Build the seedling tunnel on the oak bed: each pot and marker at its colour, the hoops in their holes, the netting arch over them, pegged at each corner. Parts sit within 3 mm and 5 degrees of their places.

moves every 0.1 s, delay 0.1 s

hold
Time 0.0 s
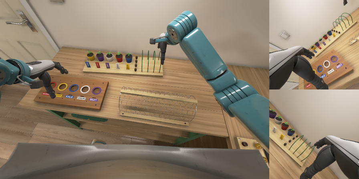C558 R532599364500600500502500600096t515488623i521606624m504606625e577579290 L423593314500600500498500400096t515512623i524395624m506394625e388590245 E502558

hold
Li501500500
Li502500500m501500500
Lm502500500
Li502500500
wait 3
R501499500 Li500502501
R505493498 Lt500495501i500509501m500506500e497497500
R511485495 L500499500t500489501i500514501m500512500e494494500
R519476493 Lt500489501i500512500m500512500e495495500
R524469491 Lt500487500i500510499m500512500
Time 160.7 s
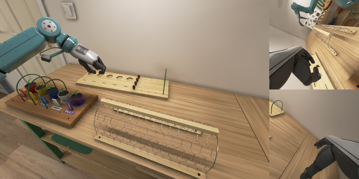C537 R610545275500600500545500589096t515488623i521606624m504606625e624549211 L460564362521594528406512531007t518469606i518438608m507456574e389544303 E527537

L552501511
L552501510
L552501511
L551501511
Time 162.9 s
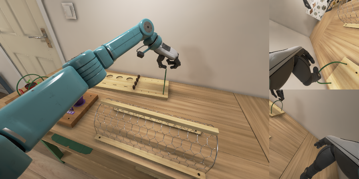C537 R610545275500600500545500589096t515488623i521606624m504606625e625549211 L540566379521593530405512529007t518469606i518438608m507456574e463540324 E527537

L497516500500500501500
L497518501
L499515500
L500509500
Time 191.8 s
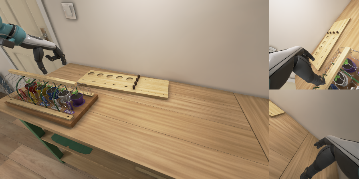C537 R610545275500600500545500589096t515488623i521606624m504606625e624549211 L415555361497600509445506417046t515497625i515416625m506456575e374543280 E527537

L551505510504519502500t500490500i500512500
L551505510504519503500t500489500i500512500
L551504509504519502500t500489500i500506500
L551504509504519502500t500491500i500505500e518490526
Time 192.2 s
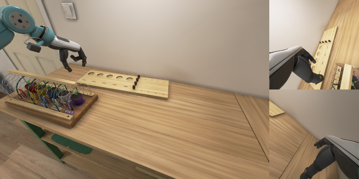C537 R610545275500600500545500589096t515488623i521606624m504606625e625549211 L437557366496599516424508436028t515486625i515429626m506457574e379539290 E527537

Re500499499 L550505510504518502500t500490500i500502500e521487526
L550505510504518502500t500498500i500507499m500500499
L550504510504518502500t501486497i502517496m500500497
L551505510504519502500t500497500i499500500m501500500
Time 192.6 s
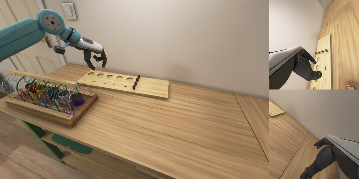C537 R610545275500600500545500589096t515488623i521606624m504606625e625549210 L459559370498598522409508460017t515478625i515434625m506457574e388535302 E527537

L550505509504519502500t500498500i499495501m500500501
L546507509504517502500
L542510508504515502500
L536515507503514502500
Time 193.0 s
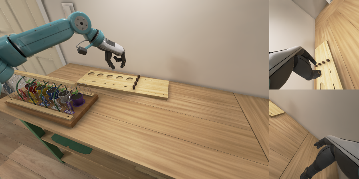C537 R610545275500600500545500589096t515488623i521606624m504606625e624549211 L480562375501596527401506485014t515474624i515433626m506457574e402532313 E527537

L531518506503514501500
L526523505503513501500e522504511
L521527504503513501500
L516531503503513502500
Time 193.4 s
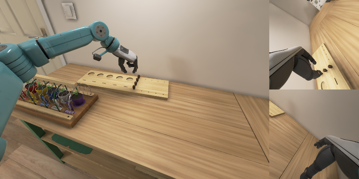C537 R610545275500600500545500589096t515488623i521606624m504606625e625549211 L493571377505595531400503506015t515474624i515433626m506457574e413534319 E527537

L511534502503513502500
L505529501502510501500
L502521500502507500500
L500511500501504500500
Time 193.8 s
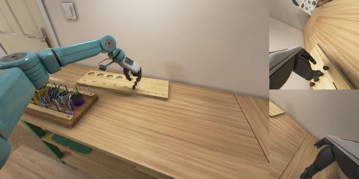C537 R610545275500600500545500589096t515488623i521606624m504606625e625549210 L497583378508594533403501522015t515474624i515433626m506457574e419540322 E527537

hold
hold
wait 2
L500506500
L500512500
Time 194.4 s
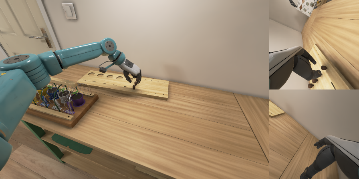C537 R610545275500600500545500589096t515488623i521606624m504606625e625549210 L497585378509594533403501525015t515474624i515433626m506457574e419541322 E527537

L500515500
L500515500
L500513500
L500511500
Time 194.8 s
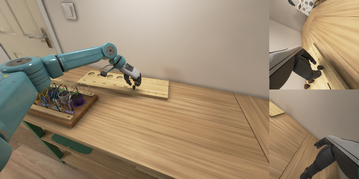C537 R610545275500600500545500589096t515488623i521606624m504606625e625549210 L497591378509594533403501525015t515474624i515433626m506457574e419544322 E527537

L500506500
hold
hold
Lt500497500i500504500
L500500500500500501500t500495500i500506500
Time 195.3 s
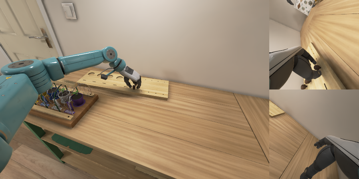C537 R610545275500600500545500589096t515488623i521606624m504606625e625549210 L497594378509594533403501525015t515474624i515433626m506457574e419545322 E527537

Lt500495500i500506500
Lt500495500i501507500
Lt500496500i501506500
Lt500496500i501507500
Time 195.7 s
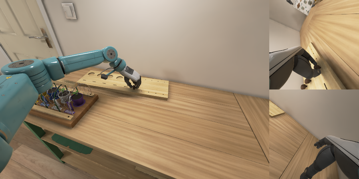C537 R610545275500600500545500589096t515488623i521606624m504606625e625549210 L497594378508594533403500525007t515469624i515439626m506457574e419545322 E527537

Lt500498499i500504498
Lt501494498i501507497m500500498
Lt501492497i501508496m500500497
Lt501490498i501508498
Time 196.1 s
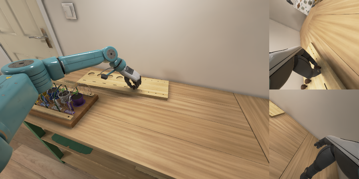C537 R610545275500600500545500589096t515488623i521606624m504606625e625549210 L497594378508594533403500525005t515469624i516442626m506457574e419545322 E527537

L500499500t501491498m500500497
L500492500m500500497e499493500
L499484499m500500497
L495479496
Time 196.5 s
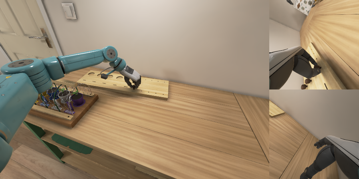C537 R610545275500600500545500589096t515488623i521606624m504606625e625549210 L497592378508594533403500525004t515468624i516442626m506456570e419544322 E527537

L490477492m500500497
L480475485
L471474478501501500500
L465474473m500500497
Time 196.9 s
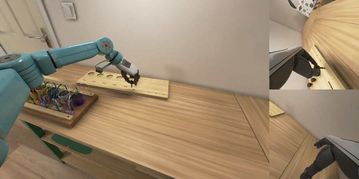C537 R610545275500600500545500589096t515488623i521606624m504606625e624549210 L492583374508594533403500525004t515468624i516442626m506456567e413540320 E527537

L463475470500501499500
L463475470500501499500e464494475
L462476470500501500500m500499498
L462476470
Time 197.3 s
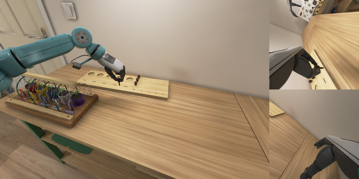C537 R610545275500600500545500589096t515488623i521606624m504606625e625549210 L477572362510593535403500526004t515468624i516442626m506456565e397538310 E527537

L463477470500501500500
L463476470
L462476470500501500500
L462476470
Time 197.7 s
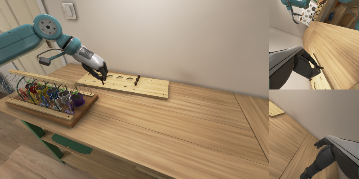C537 R610545275500600500545500589096t515488623i521606624m504606625e625549210 L461562349510593536404500527005t515468624i516442626m506455563e384538297 E527537

L463477471500502500500
L466481473
L469486476e488509479
L473492479e490511481
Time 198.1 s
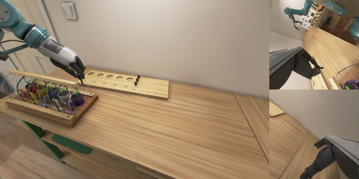C537 R610545275500600500545500589096t515488623i521606624m504606625e625549210 L446552337511592537404500528005t515468624i516442626m506455563e376541285 E527537

L476499481
L479507483500501500500
L481514485
L485521489
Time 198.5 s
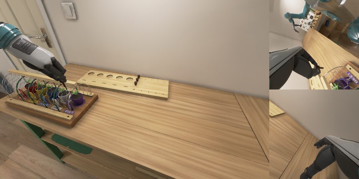C537 R610545275500600500545500589096t515488623i521606624m504606625e625549211 L435551328511592537404500529005t515468624i516442626m506455563e372545275 E527537

L488526491
L491532493
L493537495501501500500e496513477
L496542497
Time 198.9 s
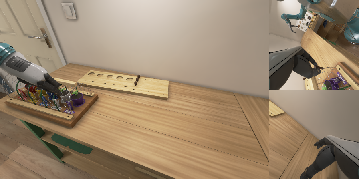C537 R610545275500600500545500589096t515488623i521606624m504606625e625549211 L430562324511592537404500529005t515468624i516442626m506455563e369549264 E527537

L498543499
L499534499
L500522499
L500511500
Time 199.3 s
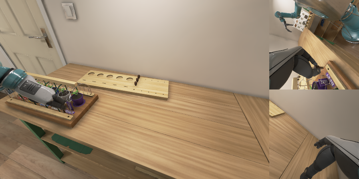C537 R610545275500600500545500589096t515488623i521606624m504606625e625549210 L429579323512592537405500530005t515468624i516442626m506455563e369552257 E527537

hold
hold
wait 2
L500504501500501500500
L499508503
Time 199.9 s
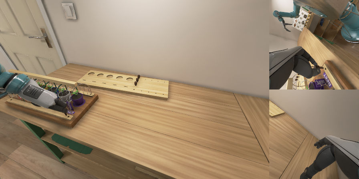C537 R610545275500600500545500589096t515488623i521606624m504606625e625549210 L429582323512592537405500530005t515468624i516442626m506455563e369553256 E527537

L499508503
L501505501
L502503501
L502503501
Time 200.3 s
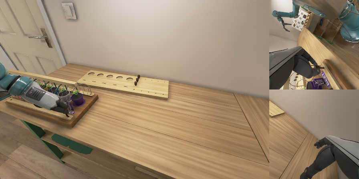C537 R610545275500600500545500589096t515488623i521606624m504606625e625549210 L429585324512592537405500531005t515468624i516442626m506455563e369552256 E527537

L501503501
L500503500
hold
hold
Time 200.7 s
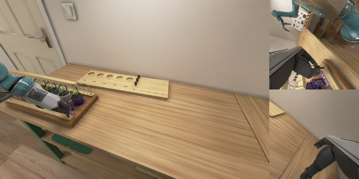C537 R610545275500600500545500589096t515488623i521606624m504606625e625549210 L429586324512592537405500531005t515468624i516442626m506455563e369552256 E527537

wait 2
L499500499
hold
L499500498
hold
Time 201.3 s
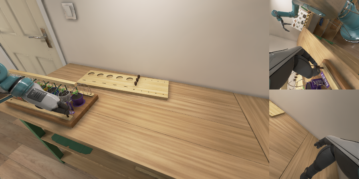C537 R610545275500600500545500589096t515488623i521606624m504606625e625549210 L429586324512592537405500531005t515468624i516442626m506455563e368552256 E527537

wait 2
Lt501494499i501506498
Lt500498499i500502499
Lt500501500i500499500
Lt500501500i500499500
Lt500502500i500498500
Lt500502500i499498500
Lt500506500i499493500m500500502
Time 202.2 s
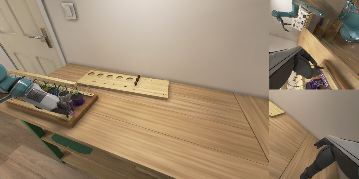C537 R610545275500600500545500589096t515488623i521606624m504606625e625549210 L429586324512592537405500531008t515470625i516440626m506455563e368553256 E527537

Li499492500m500499504
Lt501503500m500501506
Lm500501503
Lm500503505
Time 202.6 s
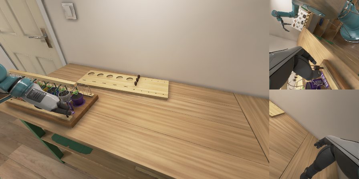C537 R610545275500600500545500589096t515488623i521606624m504606625e625549210 L429586324512592537405500531016t515475625i515432626m506455568e368553255 E527537

Lm500501504
L500498500i501501499m500500505
L500492500m500500502e500504501
L499486500i500501500m500500502
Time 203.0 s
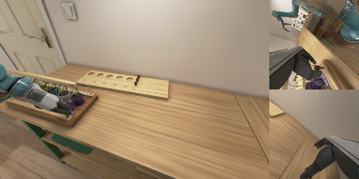C537 R610545275500600500545500589096t515488623i521606624m504606625e625549210 L429585324512592537405500531015t515475624i515432626m506457573e368552256 E527537

L495485501499498500500m500500501
L491486503498496501500
L489491504497494501500
L488497504496494501500
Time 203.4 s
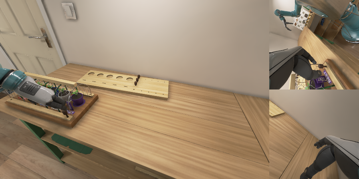C537 R610545275500600500545500589096t515488623i521606624m504606625e625549211 L426579324510593536404500527015t515475624i515432626m506457574e369553257 E527537

L492500502497496501500
L497500501
hold
hold
hold
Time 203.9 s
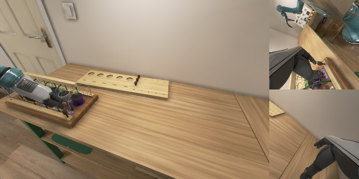C537 R610545275500600500545500589096t515488623i521606624m504606625e625549210 L423579325507594533403500522015t515475624i515432626m506457574e368552257 E527537

L500504500
L500509500
L500511500
L500510500
L500509500
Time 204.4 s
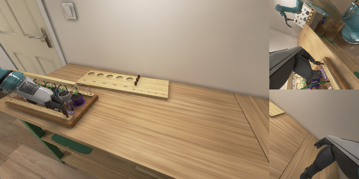C537 R610545275500600500545500589096t515488623i521606624m504606625e625549211 L423582325508594533403500523015t515475624i515432626m506457574e368552256 E527537

L500511501
L500511501
L499510501
L499507500i501500499
